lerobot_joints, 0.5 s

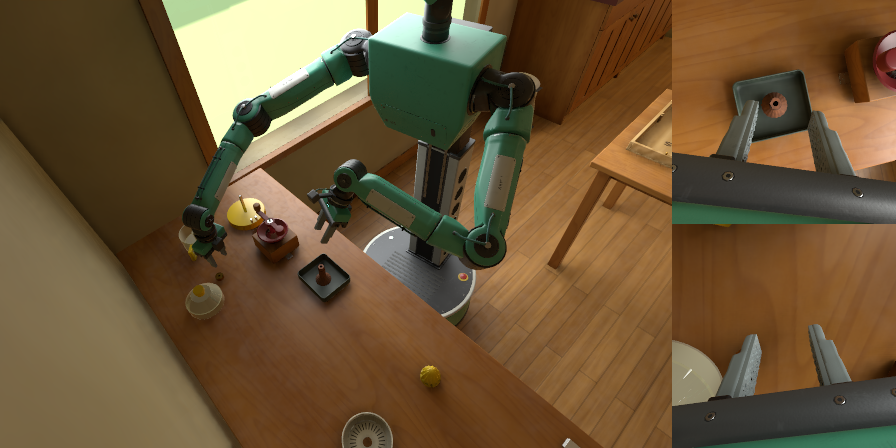R joints 69 32 -89 48 82 -71 -85, 740 -369 42, 0 -1 -100, -98 -21 0, 44. L joints 59 20 -70 112 -138 89 50, 553 -35 230, 41 -24 -88, -50 -86 0, 46. Torso joints 783. Base. Camera 1056 524 1126, -47 -46 -76, -63 77 -8
{"right_j1.pos": 69.1, "right_j2.pos": 32.3, "right_j3.pos": -89.1, "right_j4.pos": 48.3, "right_j5.pos": 82.5, "right_j6.pos": -70.6, "right_j7.pos": -84.7, "right_grip.pos": 40, "left_j1.pos": 59.2, "left_j2.pos": 19.7, "left_j3.pos": -70.2, "left_j4.pos": 111.9, "left_j5.pos": -137.5, "left_j6.pos": 89.3, "left_j7.pos": 49.6, "left_grip.pos": 42, "t1.pos": 783.0, "forward.pos": 0.0, "left.pos": 0.0, "turn_left.pos": 0.0}

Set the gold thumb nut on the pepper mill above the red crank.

{"right_j1.pos": 69.6, "right_j2.pos": 26.1, "right_j3.pos": -88.0, "right_j4.pos": 38.6, "right_j5.pos": 83.0, "right_j6.pos": -71.2, "right_j7.pos": -88.4, "right_grip.pos": 40, "left_j1.pos": 59.2, "left_j2.pos": 19.7, "left_j3.pos": -70.2, "left_j4.pos": 111.9, "left_j5.pos": -137.5, "left_j6.pos": 89.3, "left_j7.pos": 49.6, "left_grip.pos": 42, "t1.pos": 783.0, "forward.pos": 0.1, "left.pos": -0.1, "turn_left.pos": 0.0}
